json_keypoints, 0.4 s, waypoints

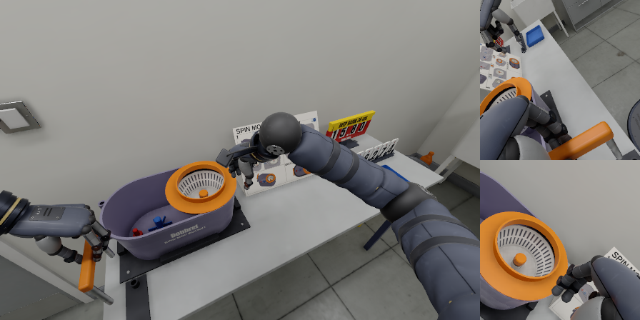R 503 -51 294, 0 0 -100, 91 42 0, 40, tips 15 20 124, 23 74 126, 6 75 125, -10 40 66, -21 39 59. L 343 277 271, -13 -4 -99, -32 95 0, 13, tips 15 -32 124, 24 -60 126, 6 -60 126, -10 -40 58, -21 -40 53. Base. Camera 134 -9 674, 76 -8 -65, -11 -99 0
{"right": {"points": [502.8, -51.0, 413.5, 475.4, -64.2, 293.6, 529.8, -38.7, 293.4], "thumb": [15.0, 19.6, 124.5], "index": [23.2, 74.5, 125.8], "middle": [5.8, 74.8, 125.2], "ring": [-9.9, 40.4, 66.2], "little": [-21.4, 38.9, 59.5]}, "left": {"points": [358.6, 281.8, 389.5, 337.9, 292.8, 270.7, 348.4, 261.7, 270.5], "thumb": [14.8, -32.0, 124.5], "index": [23.7, -59.8, 125.8], "middle": [6.1, -59.9, 125.7], "ring": [-9.6, -39.8, 58.1], "little": [-21.2, -39.9, 52.6]}, "base": [0.0, 0.0, 0.000]}

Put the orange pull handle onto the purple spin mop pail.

{"right": {"points": [503.2, -51.0, 413.2, 475.7, -64.2, 293.3, 530.3, -38.7, 293.1], "thumb": [15.2, 19.7, 124.7], "index": [23.8, 75.1, 125.6], "middle": [5.7, 75.1, 125.6], "ring": [-9.9, 40.4, 65.6], "little": [-20.7, 39.0, 58.9]}, "left": {"points": [428.2, 317.7, 437.1, 409.7, 323.7, 318.3, 416.1, 304.6, 318.0], "thumb": [16.8, -49.3, 118.8], "index": [21.9, -50.3, 122.9], "middle": [5.6, -50.3, 121.7], "ring": [-10.6, -41.3, 56.2], "little": [-21.1, -40.6, 51.2]}}
